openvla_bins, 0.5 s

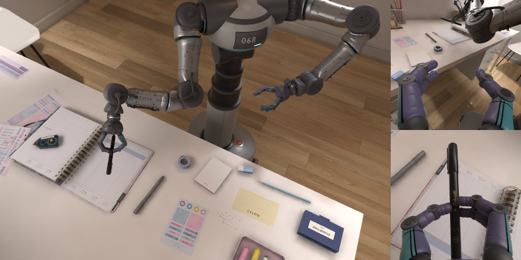R -245 66 845, -12 98 15, -97 -8 -25, 5, tips 0 -10 84, 8 7 85, -8 7 85. L 207 -93 927, -94 34 -4, -31 -80 51, 46, tips 0 30 96, 8 -27 97, -8 -27 97. Camera 825, 3 -58 -81

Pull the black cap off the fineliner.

162 109 127 116 83 76 0 128 128 128 128 128 128 128 128 128 93 141 105 126 142 140 141 128 127 128 128 128 128 128 128 128
